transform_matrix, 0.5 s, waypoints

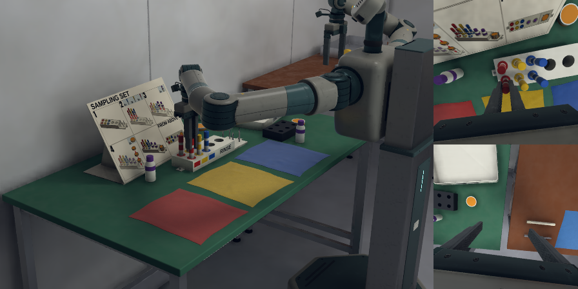R 419 -429 259, 0 0 -100, 0 -100 0, 128. L 514 442 93, 0 0 -100, 0 -100 0, 18. Base. Camera -820 2006 899, 57 -73 -36, -79 -62 1
right matrix: 1.000 0.001 0.002 0.419 0.001 -1.000 0.000 -0.429 0.002 0.000 -1.000 0.259; gripper: 0.128
left matrix: 1.000 -0.003 -0.003 0.514 -0.003 -1.000 0.001 0.442 -0.003 -0.001 -1.000 0.093; gripper: 0.018
base: 0.000 0.000 0.000

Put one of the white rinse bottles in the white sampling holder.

right matrix: 1.000 0.000 -0.001 0.419 0.000 -1.000 -0.001 -0.429 -0.001 0.001 -1.000 0.259
left matrix: 1.000 0.000 -0.001 0.514 0.000 -1.000 -0.001 0.442 -0.001 0.001 -1.000 0.093; gripper: 0.036
